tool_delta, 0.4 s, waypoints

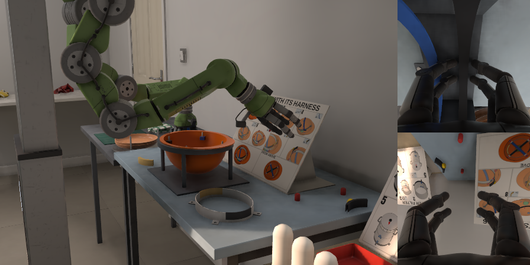R 254 256 1195, 75 64 14, -27 11 96, 53, tips 19 -34 147, 18 34 147, -18 34 146, -18 -34 147. L -61 452 1749, 0 100 0, -91 0 -41, 26, tips 18 21 146, 18 -21 146, -18 -21 146, -18 21 146. Base. Camera 1293, 0 22 98, 100 2 0

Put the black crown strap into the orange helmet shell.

R500500500500500500501i500500500m500500500r500500500 L500500500500500500487t500493500i500508500m500508500r500492500 B500500500
